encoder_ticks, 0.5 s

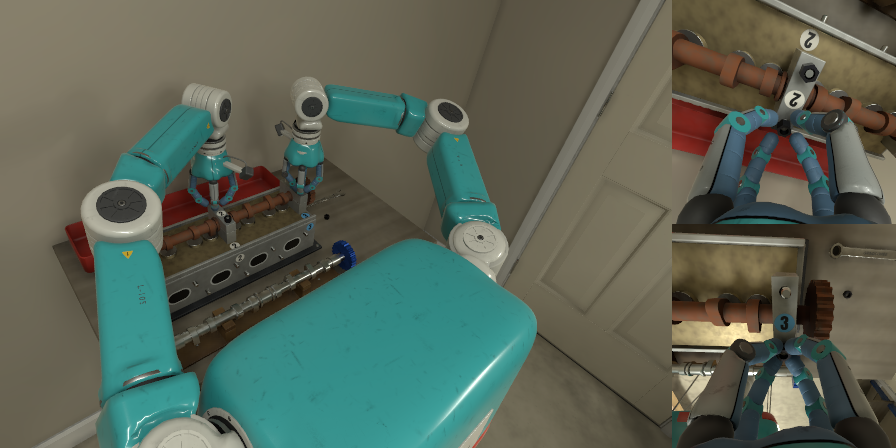R joints 98 63 -70 101 106 -97 -165, 465 -224 168, 0 0 -100, -70 -71 0, 9, tips 0 -11 123, 11 0 123, 0 11 122, -11 0 123. L joints 112 12 -74 45 -78 98 -149, 526 -37 168, 0 0 -100, -90 44 0, 21, tips 0 18 123, 17 0 123, 0 -17 124, -17 0 124. Torso joints 335. Base. Camera -132 300 732, 52 -57 -64, -66 -74 12
3165,2763,1256,3192,3257,940,169,9,0,-11,123,11,0,123,0,11,122,-11,0,123,3318,2185,1211,2563,1162,3168,358,21,0,18,123,17,0,123,0,-17,124,-17,0,124,335,0,0,2048

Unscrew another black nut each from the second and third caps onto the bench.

3182,2767,1232,3189,3267,952,252,15,0,-15,124,15,0,123,0,15,123,-16,0,124,3318,2188,1206,2571,1163,3163,446,0,0,8,123,11,0,123,0,-11,123,-6,0,123,335,0,0,2048
